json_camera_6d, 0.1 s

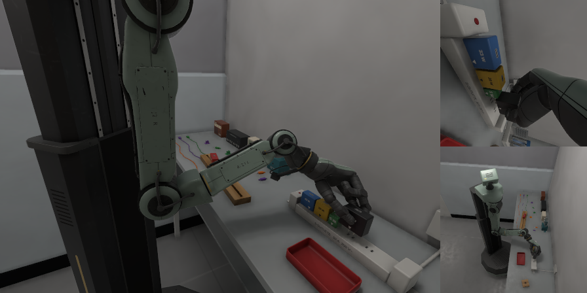R 349 178 540, 35 84 -42, 89 -15 44, 26, tips 19 35 148, 30 80 149, 8 80 149, -13 52 67. Base. Camera 1287, 3 -93 -36
{"arm": {"position": [0.349, 0.178, 0.540], "rotation": [-0.305, 0.523, 0.796, 0.886, -0.152, 0.439], "gripper": 0.026, "thumb": [0.019, 0.035, 0.148], "index": [0.030, 0.080, 0.149], "middle": [0.008, 0.080, 0.149], "ring": [-0.013, 0.052, 0.067]}, "base": [0.000, 0.000, 0.000]}

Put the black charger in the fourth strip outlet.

{"arm": {"position": [0.349, 0.187, 0.543], "rotation": [-0.305, 0.523, 0.796, 0.885, -0.151, 0.439], "gripper": 0.011, "thumb": [0.021, 0.060, 0.140], "index": [0.029, 0.066, 0.146], "middle": [0.007, 0.067, 0.145], "ring": [-0.013, 0.051, 0.067]}, "base": [0.000, 0.000, 0.000]}
